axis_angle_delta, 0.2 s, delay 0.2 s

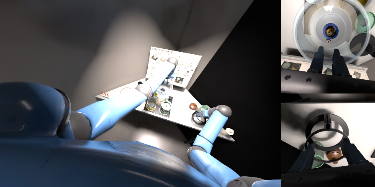R 525 -379 918, 20 4 -98, -17 99 0, 70. L 680 -11 1038, 2 0 -100, 0 100 0, 24. Base. Camera 97 22 1680, 53 18 -83, 32 -95 0

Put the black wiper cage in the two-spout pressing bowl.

right position: 0.1 0.0 2.8; rotation: 0.47 -0.42 0.78 0.1; gripper: 7.4
left position: 0.1 0.0 2.8; rotation: 0.19 0.98 -0.05 0.1
base: 0.0 0.0 0.0
